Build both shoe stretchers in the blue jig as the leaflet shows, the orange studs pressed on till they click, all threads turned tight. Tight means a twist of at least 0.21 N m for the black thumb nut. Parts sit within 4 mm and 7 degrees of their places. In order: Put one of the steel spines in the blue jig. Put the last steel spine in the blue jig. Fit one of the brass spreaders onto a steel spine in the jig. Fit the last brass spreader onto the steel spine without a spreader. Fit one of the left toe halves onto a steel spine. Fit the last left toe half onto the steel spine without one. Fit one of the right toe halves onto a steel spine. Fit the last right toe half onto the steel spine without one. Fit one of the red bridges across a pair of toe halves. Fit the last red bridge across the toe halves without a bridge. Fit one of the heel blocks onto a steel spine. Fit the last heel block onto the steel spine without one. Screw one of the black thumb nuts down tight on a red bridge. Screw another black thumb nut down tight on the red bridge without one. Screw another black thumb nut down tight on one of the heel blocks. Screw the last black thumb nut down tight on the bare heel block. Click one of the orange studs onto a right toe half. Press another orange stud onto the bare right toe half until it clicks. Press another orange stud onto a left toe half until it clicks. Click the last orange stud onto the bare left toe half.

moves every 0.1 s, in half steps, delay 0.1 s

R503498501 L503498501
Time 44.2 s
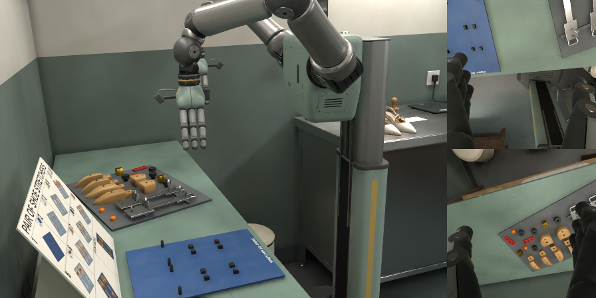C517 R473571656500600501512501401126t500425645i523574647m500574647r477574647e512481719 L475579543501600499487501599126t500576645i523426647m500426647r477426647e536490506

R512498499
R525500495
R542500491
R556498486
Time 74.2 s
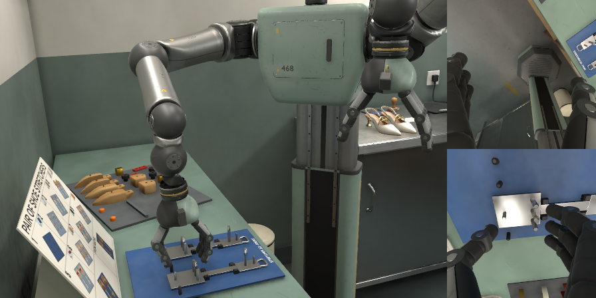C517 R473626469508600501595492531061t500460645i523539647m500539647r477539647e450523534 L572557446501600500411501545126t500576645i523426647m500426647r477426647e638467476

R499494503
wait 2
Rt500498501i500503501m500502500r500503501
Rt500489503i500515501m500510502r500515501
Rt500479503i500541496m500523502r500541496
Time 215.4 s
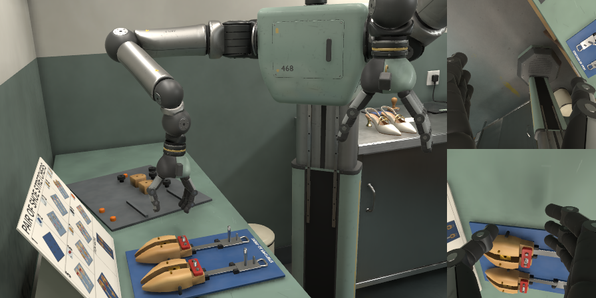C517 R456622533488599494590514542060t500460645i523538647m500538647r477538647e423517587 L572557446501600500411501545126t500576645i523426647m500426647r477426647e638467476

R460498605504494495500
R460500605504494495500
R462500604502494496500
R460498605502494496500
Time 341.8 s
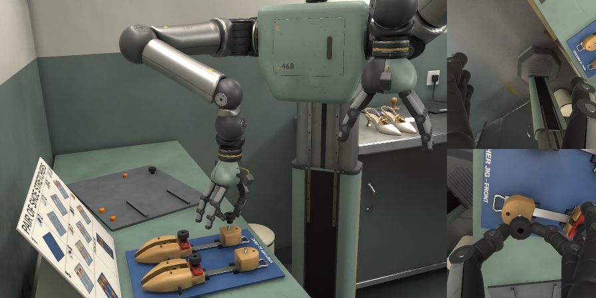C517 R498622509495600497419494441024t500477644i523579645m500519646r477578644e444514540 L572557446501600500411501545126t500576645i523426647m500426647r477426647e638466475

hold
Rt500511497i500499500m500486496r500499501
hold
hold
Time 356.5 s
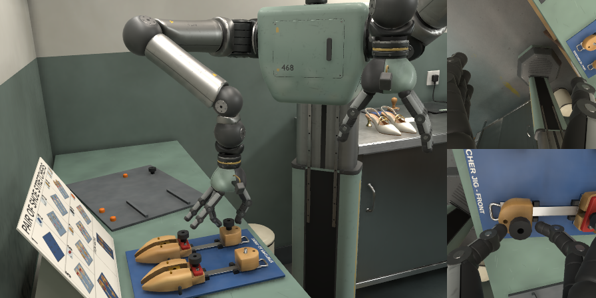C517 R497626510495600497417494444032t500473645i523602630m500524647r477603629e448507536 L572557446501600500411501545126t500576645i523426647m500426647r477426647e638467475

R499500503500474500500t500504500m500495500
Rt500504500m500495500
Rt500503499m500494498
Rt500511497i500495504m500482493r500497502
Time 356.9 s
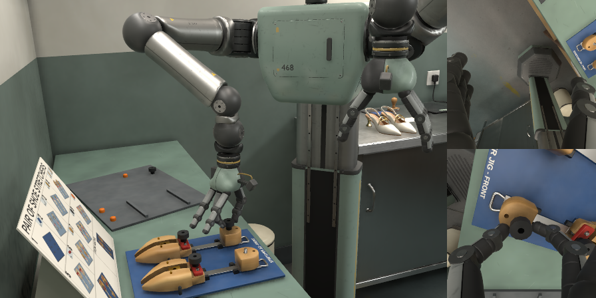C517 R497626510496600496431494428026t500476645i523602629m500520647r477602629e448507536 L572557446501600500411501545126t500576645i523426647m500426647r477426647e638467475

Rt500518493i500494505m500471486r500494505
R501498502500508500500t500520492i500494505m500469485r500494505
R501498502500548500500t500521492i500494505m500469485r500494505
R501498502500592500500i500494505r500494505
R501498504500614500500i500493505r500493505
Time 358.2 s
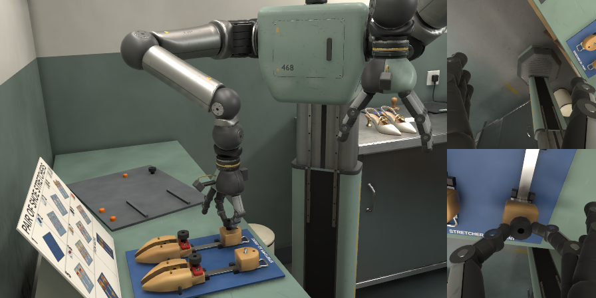C517 R497626510499600506475494597023t500478644i523581644m500519646r477584643e444519540 L572557446501600500411501545126t500576645i523426647m500426647r477426647e638467475

R501498502500616500500i500498501e487518516
R499498503500616500500
R499498503500618500500
R498498501500618500500i500499500r500498501
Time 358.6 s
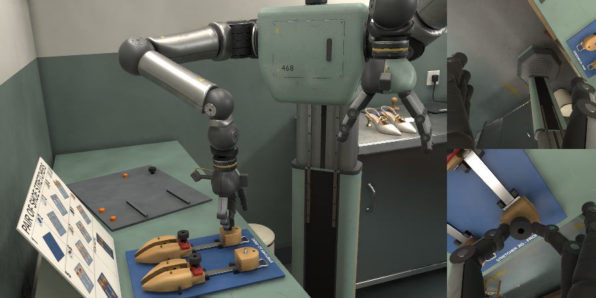C517 R497626510503600505549494587023t500478644i523580645m500519646r477581644e440524545 L572557446501600500411501545126t500576645i523426647m500426647r477426647e638467476

R499498503500618500500
R499498503500618500500e489516520
R499498503500618500500i500499500
R499498503499618498500
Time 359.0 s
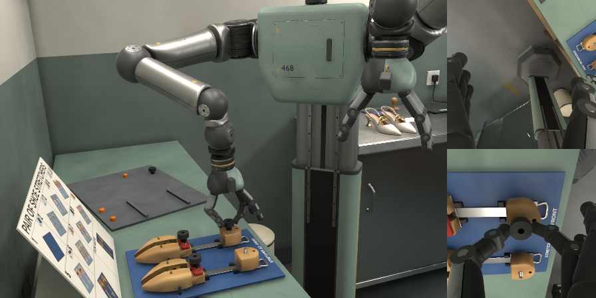C517 R497626510506600501598494517023t500478644i523579645m500519646r477579645e438528549 L572557446501600500411501545126t500576645i523426647m500426647r477426647e638467475

R499498503499618498500e493508512
R499498503502616499500e497490499
R501498502502616499500
R501498502500618500500e503510498
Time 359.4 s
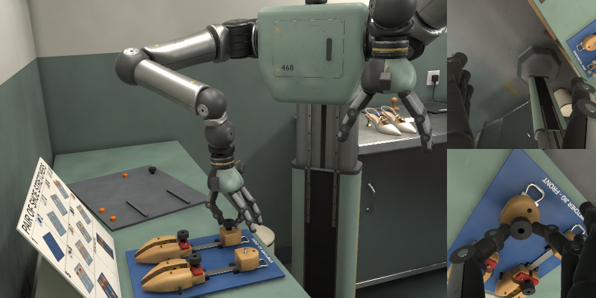C517 R497626510505600496575494435023t500478644i523578645m500519646r477579645e437529551 L572557446501600500411501545126t500576645i523426647m500426647r477426647e638467475

R499498503500618500500
R501498504500616500500
R501498504500608500500t500516494m500474489e510494483
R501498502500570500500t500506498m500490497e506476481
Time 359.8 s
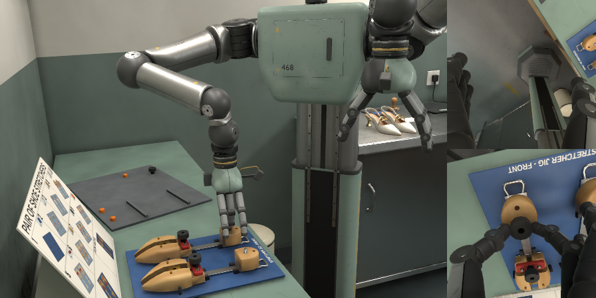C517 R497626510500600494499494400023t500478644i523578645m500519646r477579645e439531549 L572557446501600500411501545126t500576645i523426647m500426647r477426647e638467475

R501498502500520500500t500499500m500500501
R501498502500458500500m500501500
R499498503500410500500
R497498502500388500500t500499500m500501499e493486507
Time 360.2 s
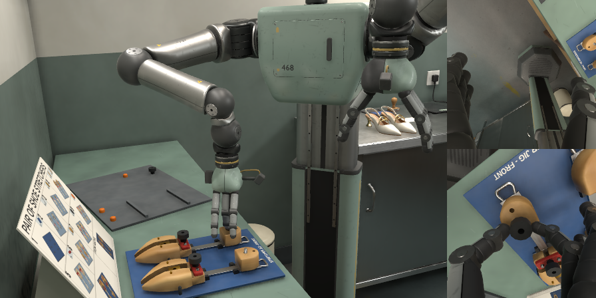C517 R497626510500600494512494401027t500476645i523578645m500521647r477579645e438528549 L572557446501600500411501545126t500576645i523426647m500426647r477426647e638467475

R499498503499384498500t500498500m500502499
R501498502499382498500t500495500m500504499e499478498
R501500502498382501500t500496500m500503500
R500498500498382501500t500498500i500502499m500503500r500502499
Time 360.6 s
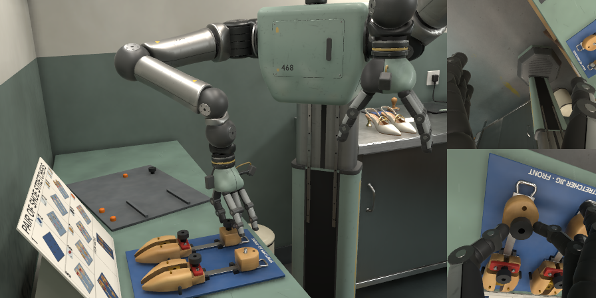C517 R497626510505600496577494437032t500474645i523578645m500524646r477579645e438524549 L572557446501600500411501545126t500576645i523426647m500426647r477426647e638467476

R501498502500384500500i500512494m500502500r500512493
R501498502500382500500i500517491r500514492e513474479
R501498502500380500500i500514492r500514492
R500498500500382500500i500513491r500512491
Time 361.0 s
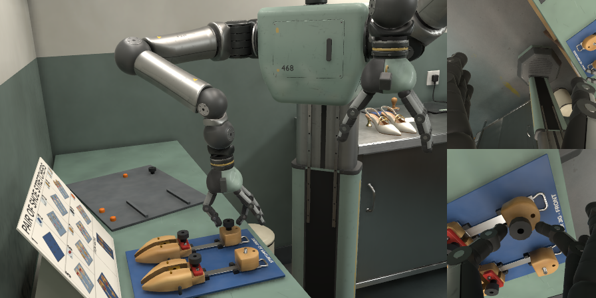C517 R497626510506600501598494520036t500472645i523590639m500526646r477590639e440519545 L572557446501600500411501545126t500576645i523426647m500426647r477426647e638468476

R499500503498384501500i500509493r500508493
R499498503498384501500i500508493r500504497e521474474
R499498503500384500500
R501498502500384500500
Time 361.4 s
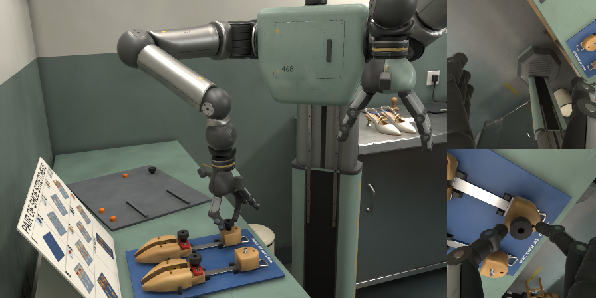C517 R497626510503600505547494588036t500472645i523600631m500526646r477596635e444514540 L572557446501600500411501545126t500576645i523426647m500426647r477426647e638467475

R502500503498382501500r500504497
R501498502498382501500r500504496e526474475
R501498502500384500500r500504496
R501498502500384500500e512498489
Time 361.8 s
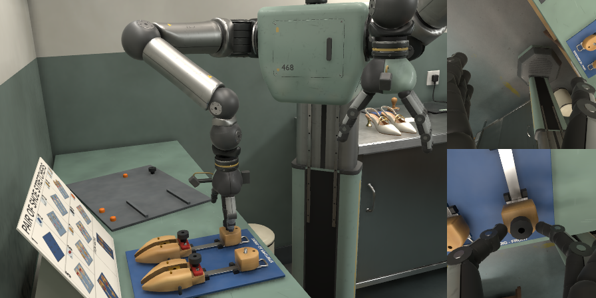C517 R497626510497600506461494592036t500472645i523602629m500526646r477600632e449509535 L572557446501600500411501545126t500576645i523426647m500426647r477426647e638467475

R499500503500386500500
R498500504500384500500e502504499
R499498503498384501500
R501498504500382500500e498496501
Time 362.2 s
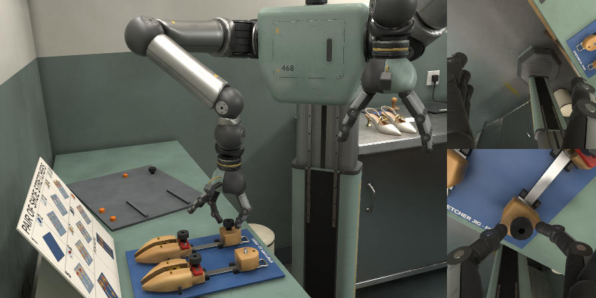C517 R497626510494600502405494530036t500472645i523602629m500526646r477602629e449509535 L572557446501600500411501545126t500576645i523426647m500426647r477426647e638468476

R501498502500382500500t500501500m500499500e486510512
R501500502499384498500t500504500m500496500
R498500504500390500500
R499496503498426501500t500504500m500496500
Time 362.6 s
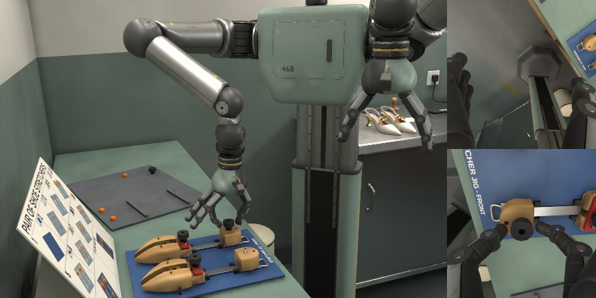C517 R497626510495600497416494446033t500474645i523602629m500524646r477602629e448509537 L572557446501600500411501545126t500576645i523426647m500426647r477426647e638468476

R501498502500470500500t500504500m500496500
R501498502500494500500t500499500m500496500
Rm500496500
Rt500503499m500496499
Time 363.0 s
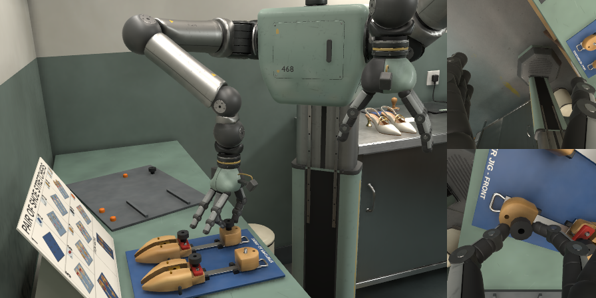C517 R497626510496600496431494428028t500476645i523602629m500521647r477602629e448508537 L572557446501600500411501545126t500576645i523426647m500426647r477426647e638468476

R499500503t500512497i500498502m500485495r500497503
Rt500514496i500495504m500482493r500494505
Rt500512496i500494505r500494505
R499498503500522500500t500513496i500494505m500481493r500494505
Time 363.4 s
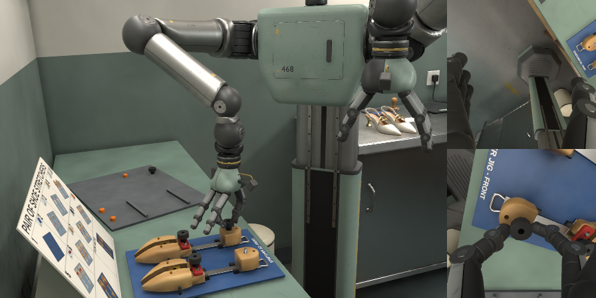C517 R497626510496600496431494428024t500477644i523598632m500519646r477598633e448508537 L572557446501600500411501545126t500576645i523426647m500426647r477426647e638468476

R499498503500568500500i500494505r500494505
R499500503500604500500t500513496i500493505m500480492r500493505
R499500503500616500500t500514495i500493504m500478491r500493505
R499498503500618500500t500516494i500493504m500475489r500493504e498522501
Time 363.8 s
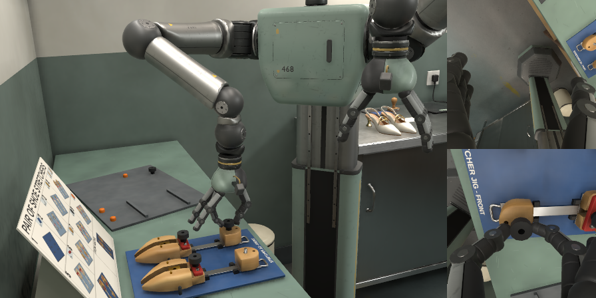C517 R497626510494600499401494486024t500478644i523591638m500519646r477591638e447512537 L572557446501600500411501545126t500576645i523426647m500426647r477426647e638468476

R499498503500618500500t500518493i500493504m500472487r500493504 Le496500498
R501498504500618500500t500520492i500494504m500470485r500494504
R502500503500616500500i500494503r500494503
R501500502500616500500i500494503
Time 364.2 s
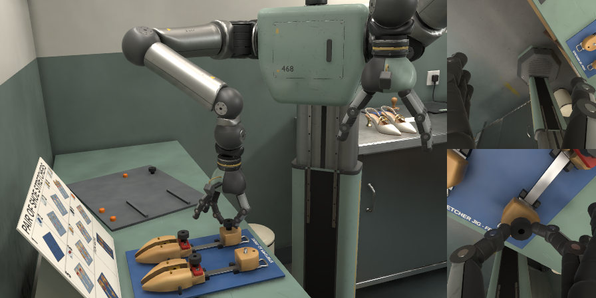C517 R497626510495600505427493568023t500478644i523584642m500519646r477584643e446517538 L572557446501600500411501545126t500576645i523426647m500426647r477426647e638468476

R501498502499618498500i500494503r500498501
R502498503499618498500r500497501e487520516
R501498502500618500500
R501498502500616500500
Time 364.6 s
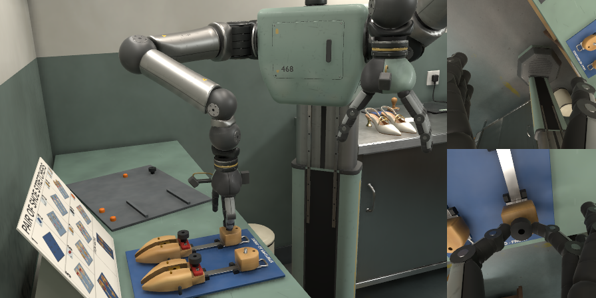C517 R497626510500600506505494600023t500478644i523578645m500519646r477580644e443521542 L572557446501600500411501545126t500576645i523426647m500426647r477426647e638468476

R503498501500618500500
R503498501500618500500
R501498502500618500500e486518522
R501498502500618500500
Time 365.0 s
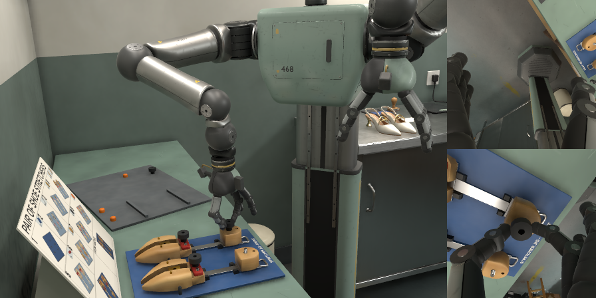C517 R497626510505600504580494559023t500478644i523578645m500519646r477579645e439527547 L572557446501600500411501545126t500576645i523426647m500426647r477426647e638468476

R503498501500620500500
R500498500500616500500e491514516
R500498500499616498500e496492505
R500498500500618500500
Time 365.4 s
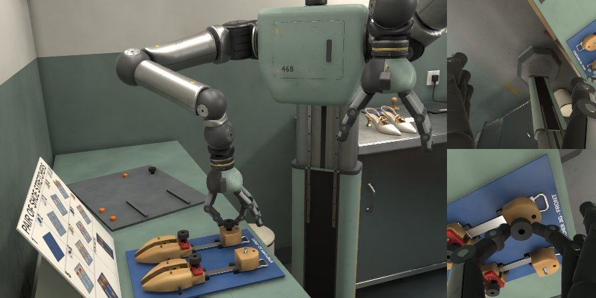C517 R498626510506600499597494475023t500478644i523578645m500519646r477579645e437529550 L572557446501600500411501545126t500576645i523426647m500426647r477426647e638468476

R500498500500618500500e499506503
R500498500500618500500
R498498501500618500500
R499500503500616500500e504508495
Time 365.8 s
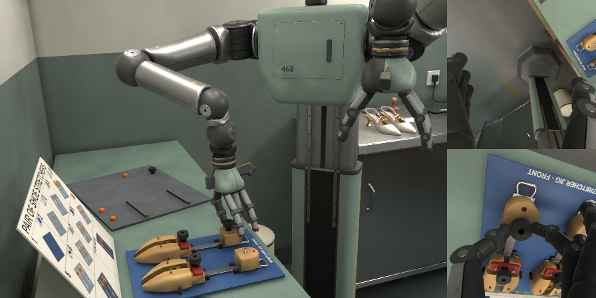C517 R498626510503600495543494410023t500478644i523578645m500519646r477579645e438531551 L572557446501600500411501545126t500576645i523426647m500426647r477426647e638468476

R498500501500616500500e507490485
R499498503500596500500t500512496m500481493r500499500e511484480
R499498503500550500500t500502499m500497499r500499500
R498498504500494500500t500499500m500501500r500501500e502476492
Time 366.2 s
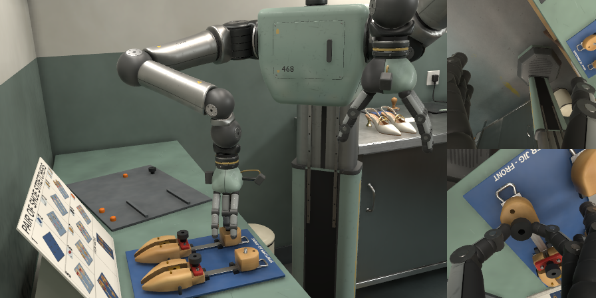C517 R498626510499600494479494402024t500478644i523578645m500520646r477578645e439530548 L572557446501600500411501545126t500576645i523426647m500426647r477426647e638468476

R498498504498438501500r500501500e499470496
R499500503498398501500t500499500
R499500503500384500500t500499500m500501500e496484505
R498498501500384500500t500496500m500503500
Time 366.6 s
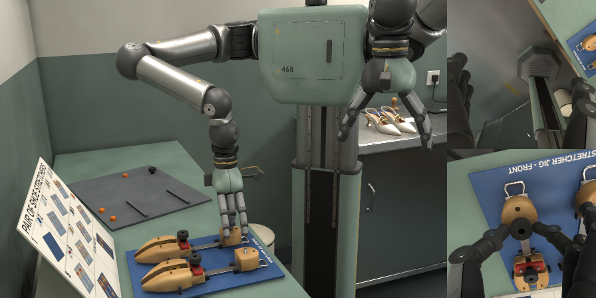C517 R497627510502600494541494409028t500476644i523578645m500522646r477579645e438524548 L572557446501600500411501545126t500576645i523426647m500426647r477426647e638467476

R499498503500382500500t500496500
R499500503500382500500t500497500
R500498500500384500500t500499500i500510495m500502500r500510495
R501498502500384500500t500499500i500514492m500502500r500514492
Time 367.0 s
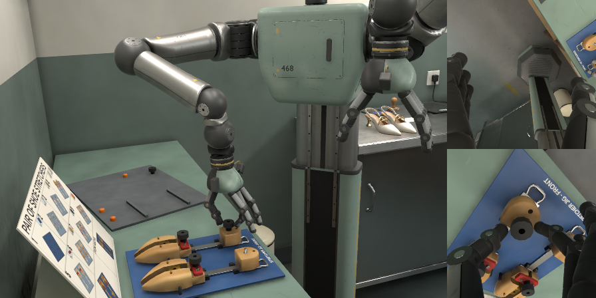C517 R497627510506600499596494473034t500473644i523579644m500524646r477580644e438521547 L572557446501600500411501545126t500576645i523426647m500426647r477426647e638467476

R502498503498382501500i500514492r500514492
R501498502498384501500i500513491r500513491e517476479
R501500502500384500500i500511492r500511491
R500498500500384500500i500509493r500509493
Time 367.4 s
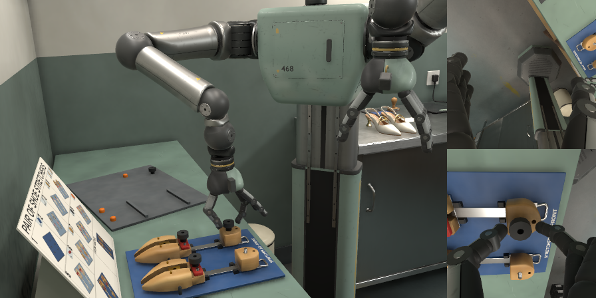C517 R497627510505600504582494557036t500472645i523596634m500526646r477597634e441517543 L572557446501600500411501545126t500576645i523426647m500426647r477426647e638468476

R501498502498382501500i500506495e521472474
R499498503498382501500i500504497
R499500503500382500500
R501500502500382500500
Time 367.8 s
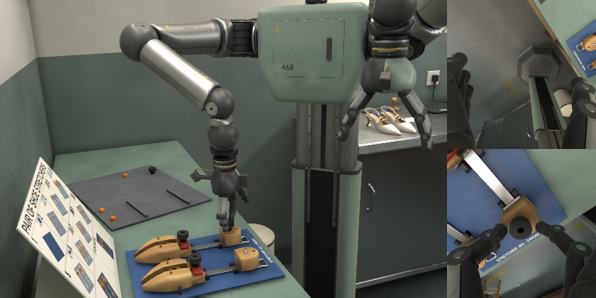C517 R497627510501600506507494600036t500472645i523603629m500526646r477603629e446512538 L572557446501600500411501545126t500576645i523426647m500426647r477426647e638467475

R501498502498384501500
R499498503498386501500e515490487
R499498503500382500500e507506495
R499498503500382500500
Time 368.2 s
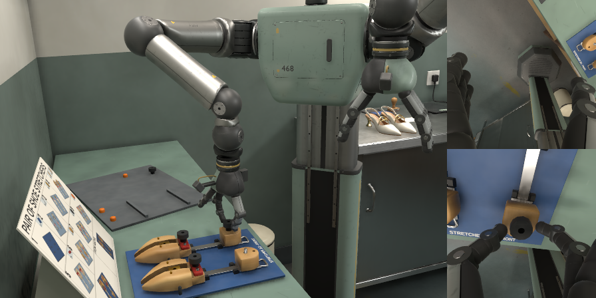C517 R497627510496600504427494569036t500472645i523603629m500526646r477602629e449510535 L572557446501600500411501545126t500576645i523426647m500426647r477426647e638468476

R499498503500384500500e502508499
R501498504498384501500
R501500504500384500500e495502503
R500498500500382500500t500502500m500498500e491508508
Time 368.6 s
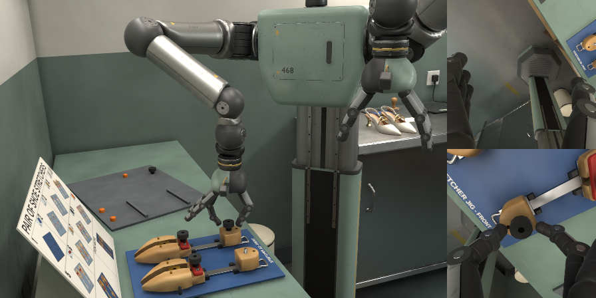C517 R497626510494600499401494488036t500472645i523603629m500526646r477602629e449509535 L572557446501600500411501545126t500576645i523426647m500426647r477426647e638468476

R499500503500384500500t500504500m500495500
R499500503498402501500
R501496502498446501500t500504500m500495500
R502498503500482500500t500504500m500495500
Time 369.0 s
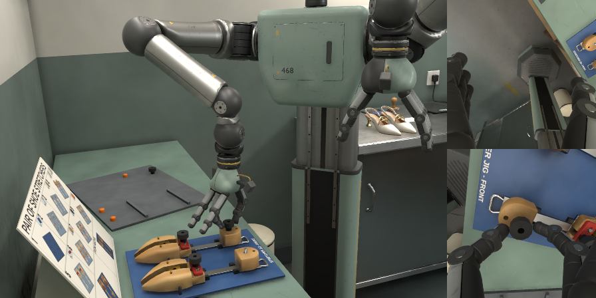C517 R497627510495600496430493429028t500476644i523603629m500522647r477602629e448509537 L572557446501600500411501545126t500576645i523426647m500426647r477426647e638468476

Rt500504500m500500501
Rt500501500m500496499
Rt500509497i500498502m500483494r500498502
Rt500516494i500495505m500471487r500495504
R499500503500518500500t500526488i500492506m500460477r500492506
R499498503500564500500t500533482i500493506m500452467r500493506
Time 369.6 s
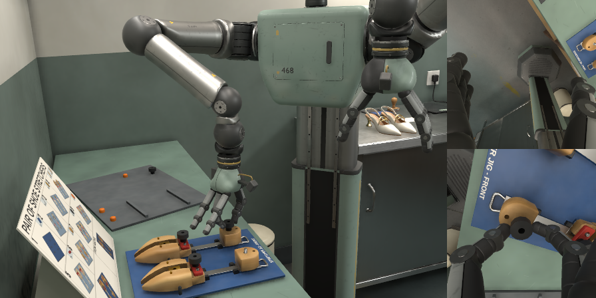C517 R497627510495600496430494429024t500478644i523600632m500520646r477599632e448509537 L572557446501600500411501545126t500576645i523426647m500426647r477426647e638468476

R502498503499602498500t500533482i500494505r500494505
R502498503499616498500t500534481i500493505m500452466r500493505e501520497
R501498502500616500500t500533482
R501498502502618499500
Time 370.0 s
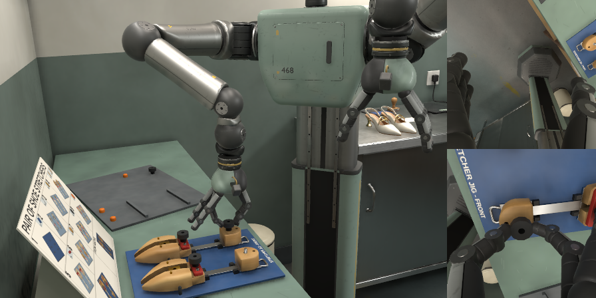C517 R497627510494600499400494495022t500479644i523591638m500519646r477591638e447513536 L572557446501600500411501545126t500576645i523426647m500426647r477426647e638467476

R501498502500620500500i500496503r500496503
R499498503500618500500i500495503r500495503
R499498503500616500500e491518508
R501498504500618500500i500499500r500499500
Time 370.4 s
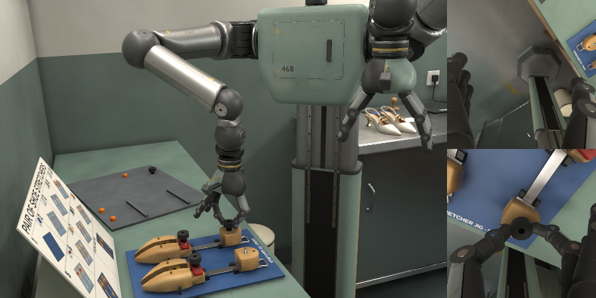C517 R497627510496600505434494574022t500479643i523586642m500519646r477586642e445518538 L572557446501600500411501545126t500576645i523426647m500426647r477426647e638468476

R499496503500614500500i500499500r500499500
R499498503499612498500i500499501r500498501
R501498502500598500500i500496502r500496502
R501498502500574500500e494506509
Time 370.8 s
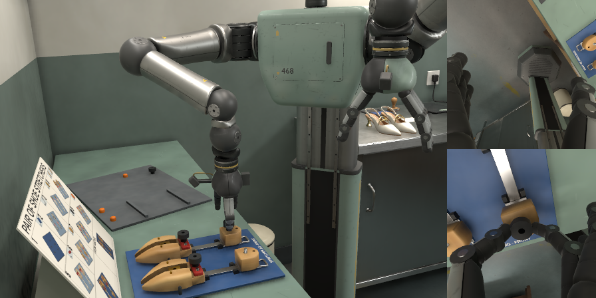C517 R497627510501600506511494599022t500479643i523585643m500519646r477583643e442523543 L572557446501600500411501545126t500576645i523426647m500426647r477426647e638468476

R501498502500558500500i500500499
R501498502500552500500i500499500r500498501
R501498504500550500500i500498501r500498501
R501498504500550500500
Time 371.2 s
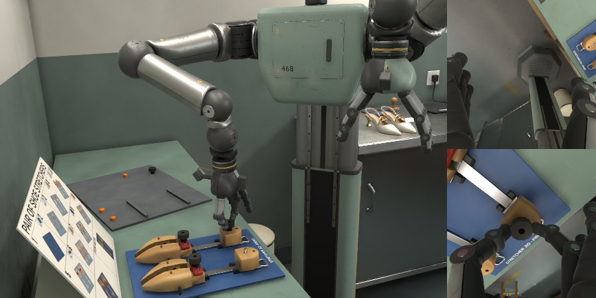C517 R497627510503600506553493584022t500479643i523582643m500519646r477581644e441525545 L572557446501600500411501545126t500576645i523426647m500426647r477426647e638468476

R502498503500550500500i500497501
R501496502500550500500
R502496503500550500500
R502498503500552500500
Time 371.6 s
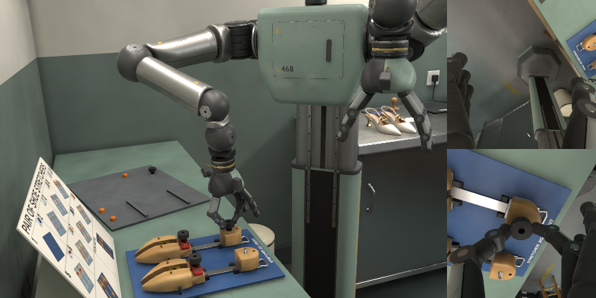C517 R497627510505600504581493559022t500479643i523578645m500519646r477580645e439527547 L572557446501600500411501545126t500576645i523426647m500426647r477426647e638468476

R501498502500552500500
R502498503500552500500
R501496504498546501500e496500505
R501496502500534500500
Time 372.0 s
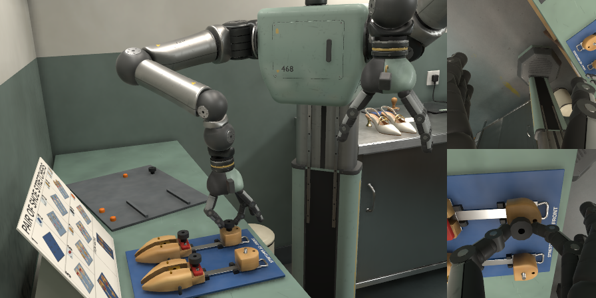C517 R497627510506600502597494525021t500479643i523578645m500519646r477580645e438529549 L572557446501600500411501545126t500576645i523426647m500426647r477426647e638468476

R501498502500522500500
R501498502500518500500
R501498502500500500500
hold
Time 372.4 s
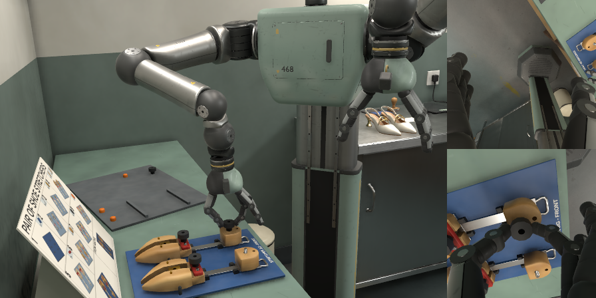C517 R497627510506600501599494510021t500479643i523578645m500519646r477580645e438529549 L572557446501600500411501545126t500576645i523426647m500426647r477426647e638468476

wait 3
R501500502t500530485m500455471
Rt500514495m500477491
Rt500499500m500499500
R501498502m500501500
hold
R499494503t500500499
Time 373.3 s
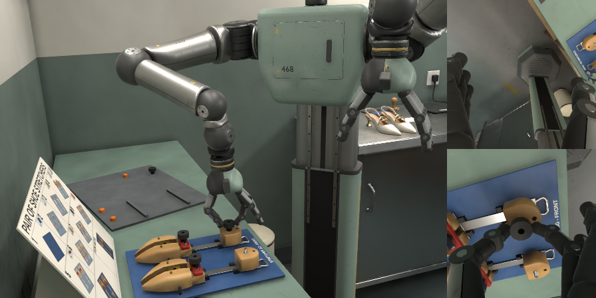C517 R497627510506600501599494513026t500477644i523578645m500521647r477580645e438529549 L572557446501600500411501545126t500576645i523426647m500426647r477426647e638468476

R499482503t500499500m500501500
R501468504t500497500m500503500e498468497
R497460507t500496500e496454498
R489460512500498500500i500510495m500504500r500510495e491462508
